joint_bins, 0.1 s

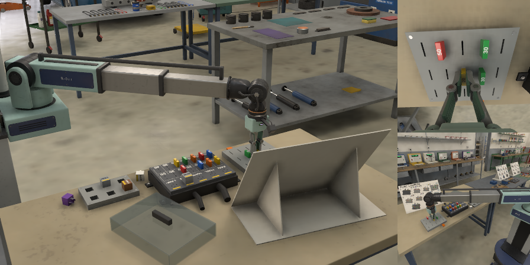R joints 43 89 212 212 0 -89 48, 698 -599 41, 0 0 -100, -100 2 0, 8. Torso joints 601. Base. Camera -210 -1816 812, 44 79 -42, 87 -49 -2

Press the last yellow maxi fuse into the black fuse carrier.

128 130 128 128 128 126 128 0 128 128 128 128
